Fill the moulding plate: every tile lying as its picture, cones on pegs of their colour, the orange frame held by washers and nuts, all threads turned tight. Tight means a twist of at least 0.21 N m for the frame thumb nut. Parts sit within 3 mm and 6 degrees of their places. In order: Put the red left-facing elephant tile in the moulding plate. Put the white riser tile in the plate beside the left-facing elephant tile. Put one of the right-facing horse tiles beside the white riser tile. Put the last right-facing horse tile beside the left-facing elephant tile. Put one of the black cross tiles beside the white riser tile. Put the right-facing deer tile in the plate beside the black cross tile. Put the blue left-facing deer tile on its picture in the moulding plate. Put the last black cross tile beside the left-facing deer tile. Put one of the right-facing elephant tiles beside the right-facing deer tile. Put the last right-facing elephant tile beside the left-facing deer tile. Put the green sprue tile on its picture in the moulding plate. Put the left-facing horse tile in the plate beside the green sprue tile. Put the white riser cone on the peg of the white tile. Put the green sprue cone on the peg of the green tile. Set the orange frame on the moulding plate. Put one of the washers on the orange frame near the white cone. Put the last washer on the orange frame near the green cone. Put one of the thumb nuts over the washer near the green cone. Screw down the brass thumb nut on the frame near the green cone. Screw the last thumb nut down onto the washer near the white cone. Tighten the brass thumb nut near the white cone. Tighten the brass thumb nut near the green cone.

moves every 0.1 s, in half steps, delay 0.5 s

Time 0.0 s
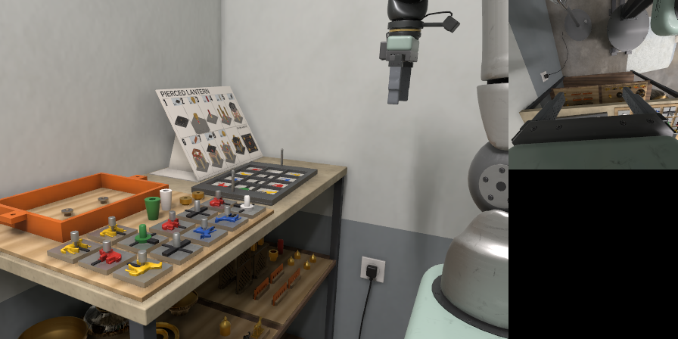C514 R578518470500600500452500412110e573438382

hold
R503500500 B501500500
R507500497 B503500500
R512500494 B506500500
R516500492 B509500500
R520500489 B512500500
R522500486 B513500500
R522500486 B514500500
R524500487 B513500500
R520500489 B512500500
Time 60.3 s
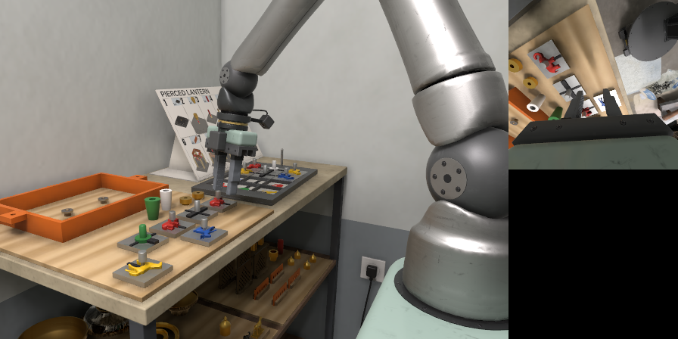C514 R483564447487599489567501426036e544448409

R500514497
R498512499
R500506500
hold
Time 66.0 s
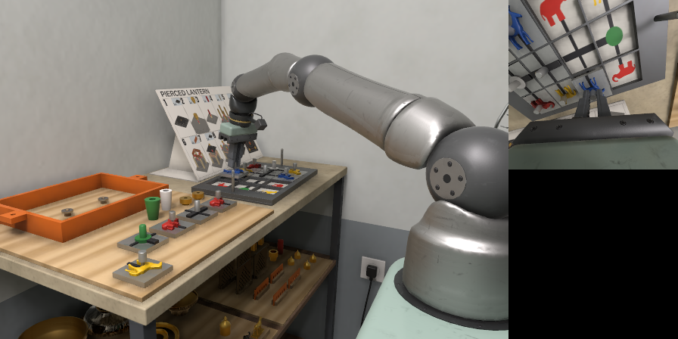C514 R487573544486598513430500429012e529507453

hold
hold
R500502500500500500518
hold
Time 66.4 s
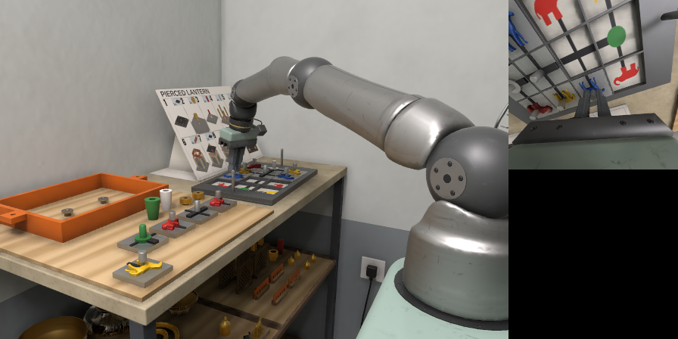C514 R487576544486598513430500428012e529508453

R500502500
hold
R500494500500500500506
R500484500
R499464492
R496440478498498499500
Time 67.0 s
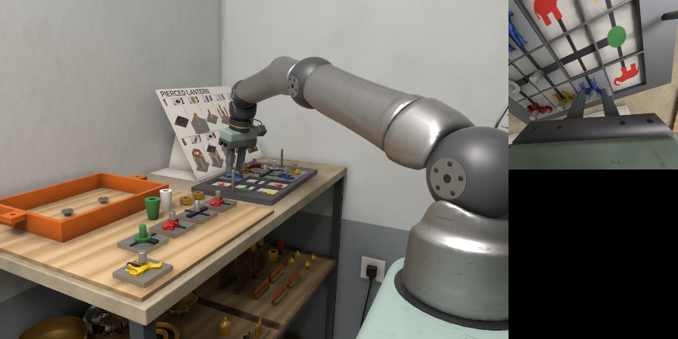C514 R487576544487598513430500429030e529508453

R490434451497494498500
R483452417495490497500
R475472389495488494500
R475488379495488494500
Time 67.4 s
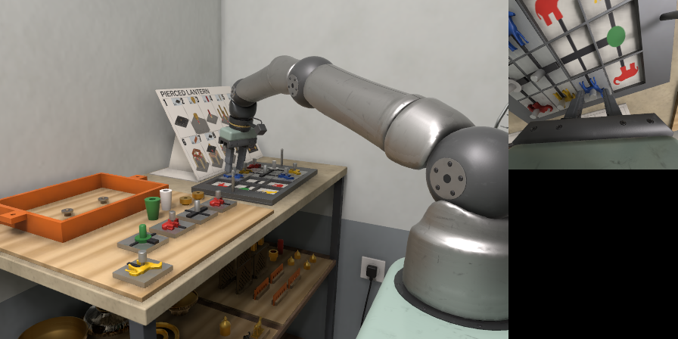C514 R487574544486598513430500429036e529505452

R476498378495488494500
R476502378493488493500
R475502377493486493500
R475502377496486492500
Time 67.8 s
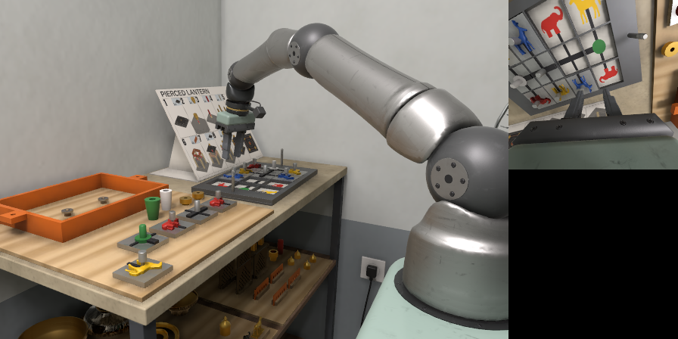C514 R484562530488599510434500425036e527483441

R476500378496488492500
R475500379493488493500
R478500386493488493500
R480500397495488494500
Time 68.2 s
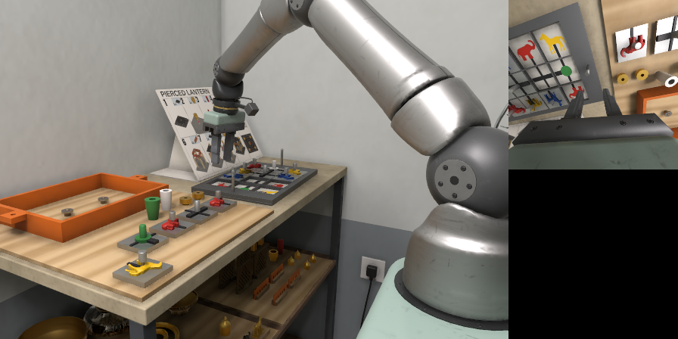C514 R478561502492599506442500419036e525467425

R484508425496492495500
R492520460
R496526485498498499500
R498524496
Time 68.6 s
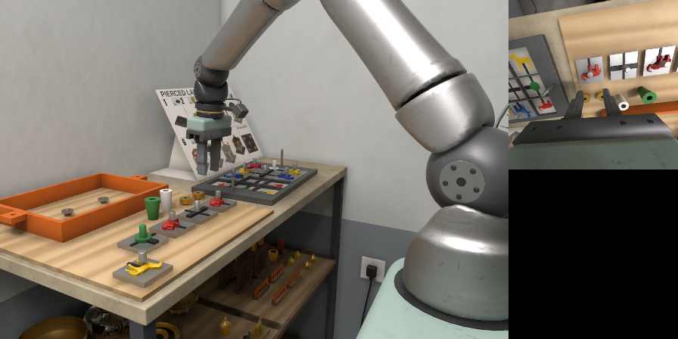C514 R473561475497600502450500413036e525458411

R499516502500500500500
hold
hold
hold
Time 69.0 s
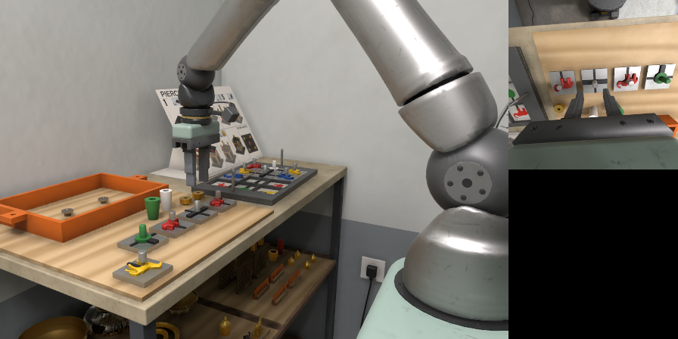C514 R470564461500600500454500411036e523456407

hold
hold
R501506498
R501516498
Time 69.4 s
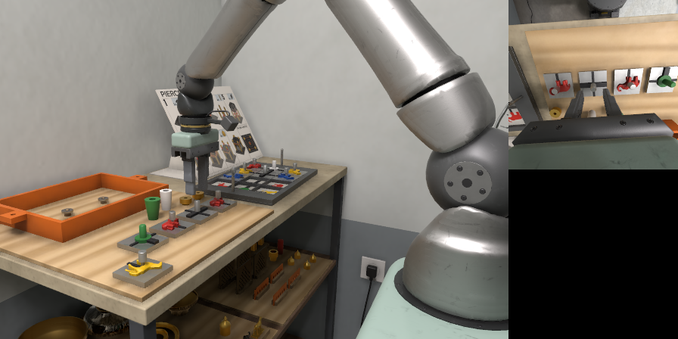C514 R470567461500600500455500411036e523457408

R498530499
R500540500
R500532500
R500520500500500500464
R500510500
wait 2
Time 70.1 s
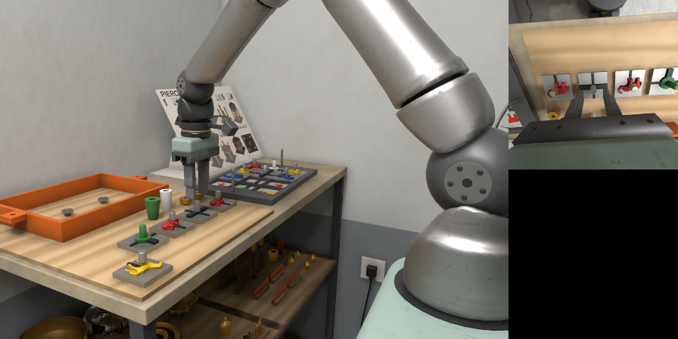C514 R470571461500600500455500411036e521459410

R500498500
R500492500
R500480500
R503454507
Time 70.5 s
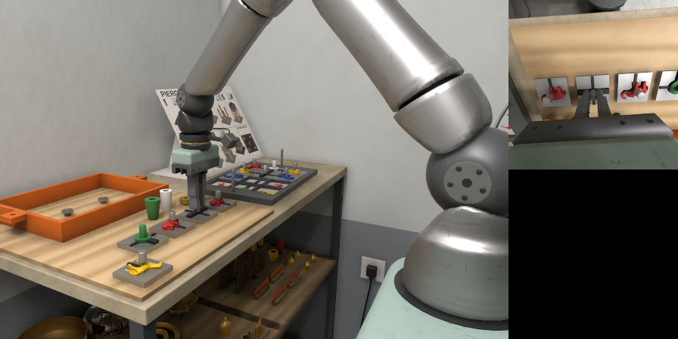C514 R470575461500600500455500411012e520461410

R507430517
R520422544
R531432574500498500500
R542456596
R546480604
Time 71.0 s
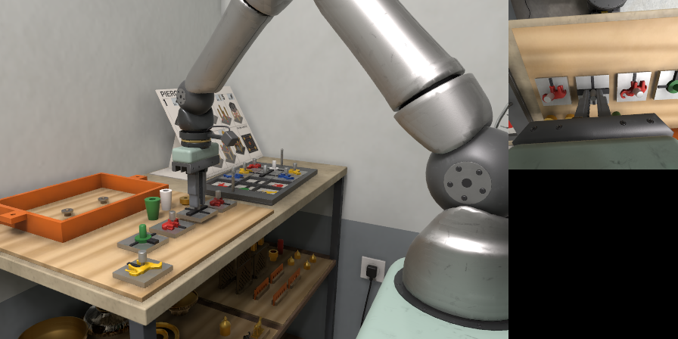C514 R470572461500600500455500411012e522459409

R547494607500498500500
R547498607
R549500608
R547500610502498501500
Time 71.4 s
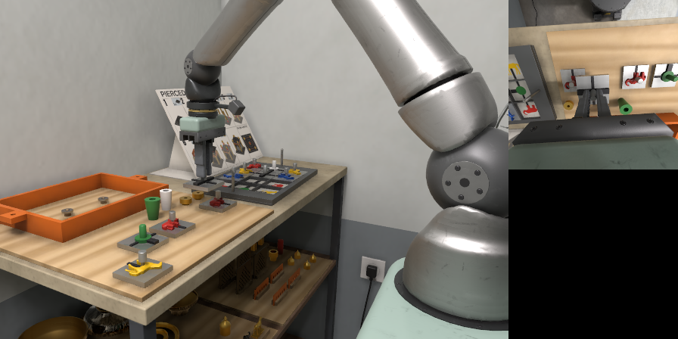C514 R475557474500600500455500410012e527457413

R546500608
R545502606
R546508604501498498500
R544514597
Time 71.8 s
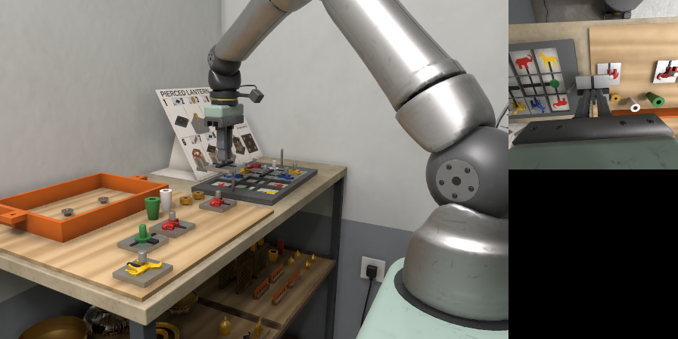C514 R486555497500600499456499410012e529466427

R530532572
R518548544502500501500
R508552520
R503548507
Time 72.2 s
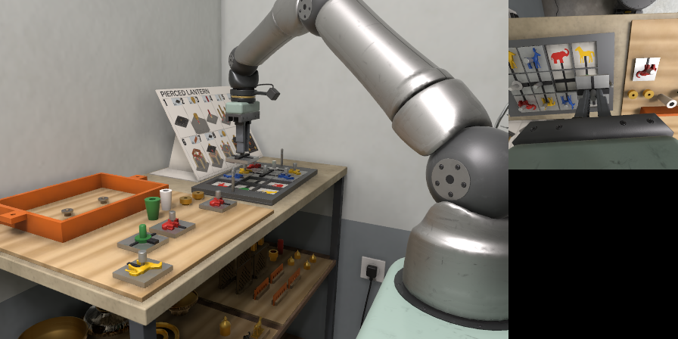C514 R496556521500600499457499410012e532482442

R497534500
R498520499
hold
R500500500
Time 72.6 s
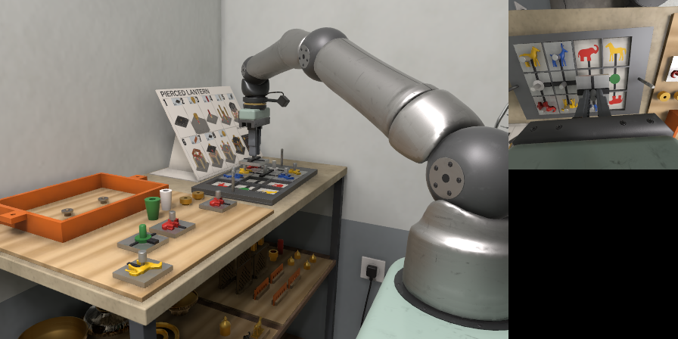C514 R502564535500600499458500409012e534497451

hold
hold
hold
R500502500
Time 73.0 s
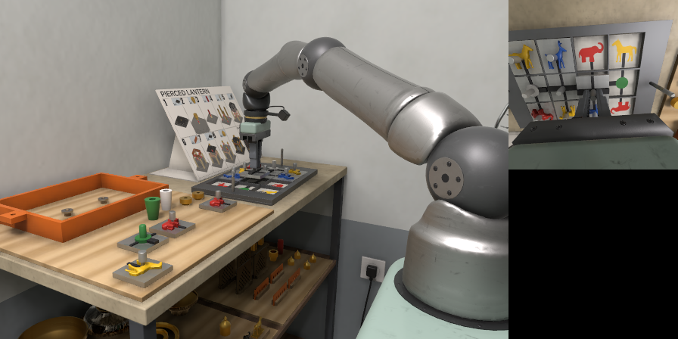C514 R503571536500600500458500409012e533498452

R500508500
R500518500
R500524500
R500518500
R500510500
R500504500
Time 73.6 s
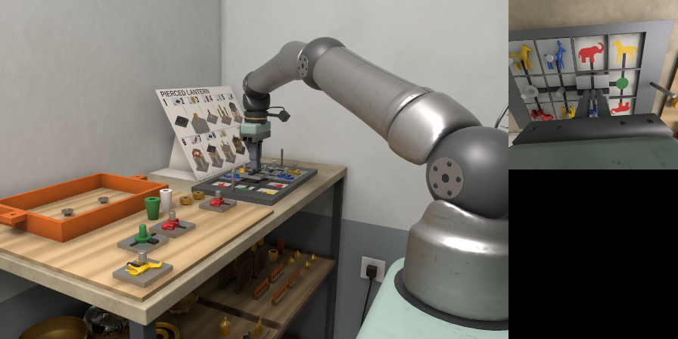C514 R502571536500600500458500409012e533499452

R500502500
hold
hold
R500500500500500500518
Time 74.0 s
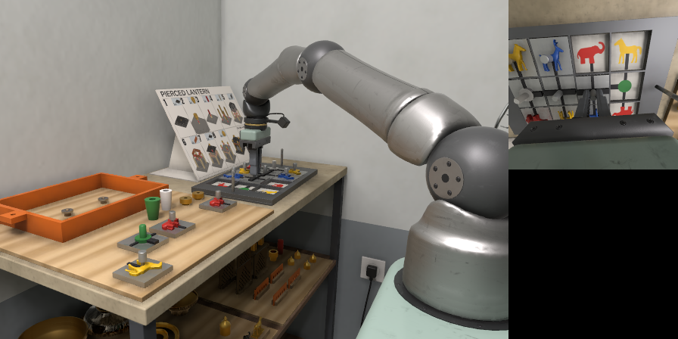C514 R503576536500600500458500409012e533500452

hold
hold
hold
R500494500500500500506
R500484500
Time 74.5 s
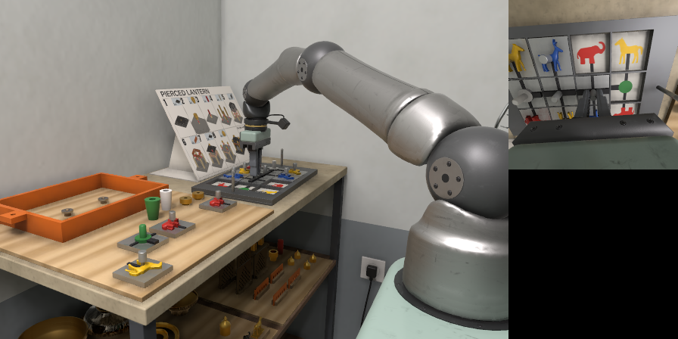C514 R503576536500600500458500409023e533500452

R497462490
R490436476
R478434448
R465454414500498500500
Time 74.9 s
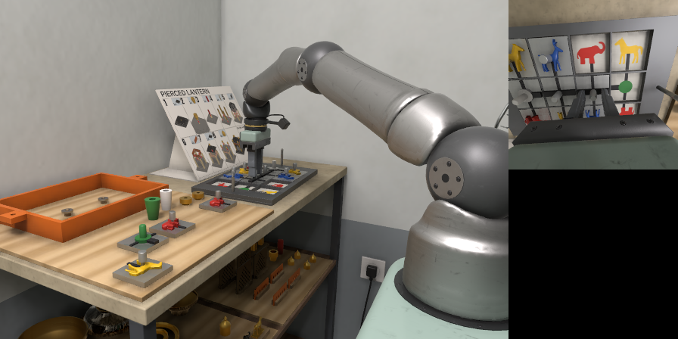C514 R503576536500600500458500409036e533500452

R457476391e478400421
R453490383500498500500
R451500382
R452500380498498499500
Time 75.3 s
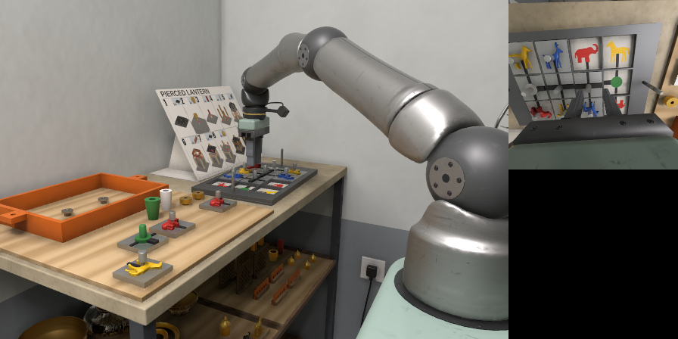C514 R500564530500600500458500409036e533489447

R454500384
R458500394500498500500
R468506421
R481518457
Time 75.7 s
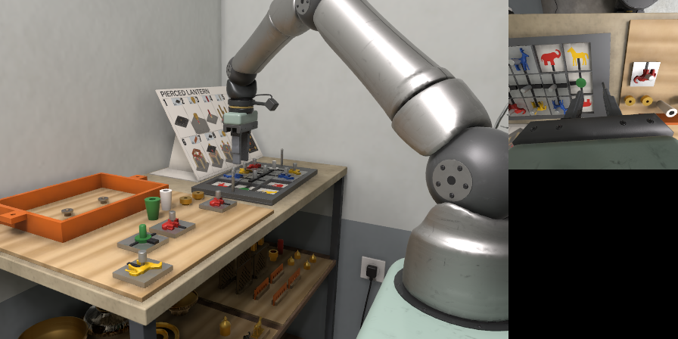C514 R490561504500600501459500409036e529469429

R493526485
R499524494
R501516498
hold
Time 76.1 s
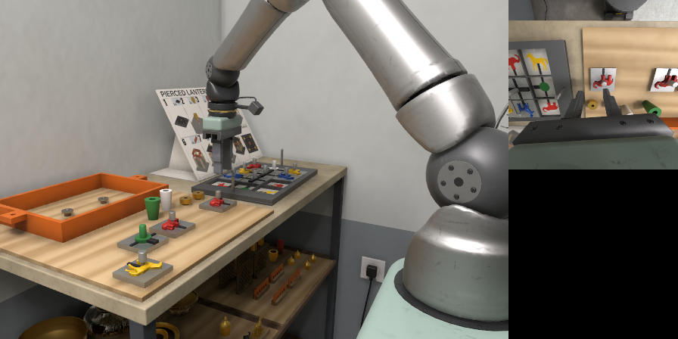C514 R481562482500600501461501408036e527460416

hold
hold
hold
hold
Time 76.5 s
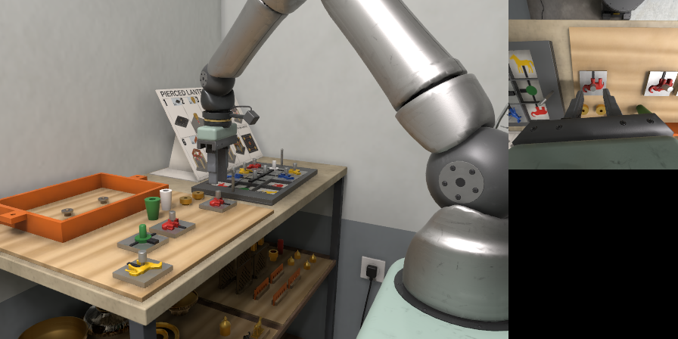C514 R480566480500600500461500408036e525461416

R500506500
R500516500
R500530500498498499500
R500540500
R499534502500500500500
R500520500502500501464
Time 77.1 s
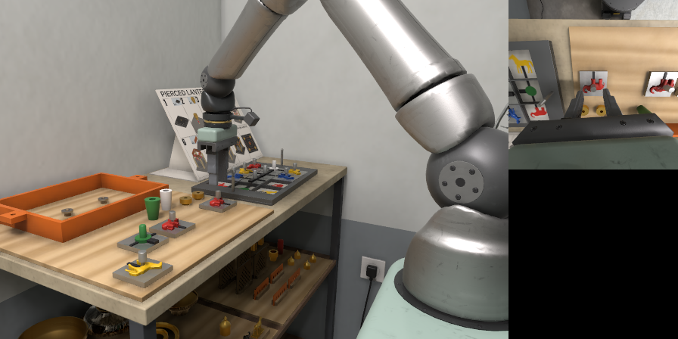C514 R480567480500600501461500408036e525461417

R500508500
R500502500
hold
hold
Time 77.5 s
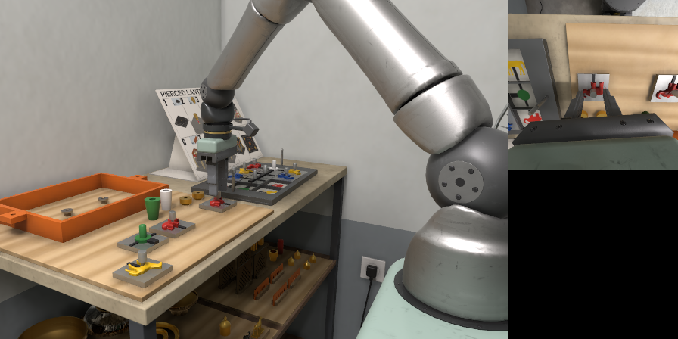C514 R480574480500600500461500408036e523464419

R500492500
R500478500500502500500
R502450501500506500500
R505428506500512500500
R514422518500532500500
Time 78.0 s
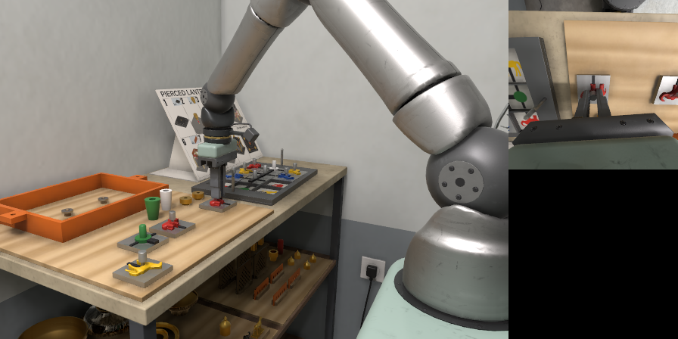C514 R480575480500600500461500408012e523464419

R522432528498552499500
R528458537498566499500
R530484541500572500500
R531496539500574500500
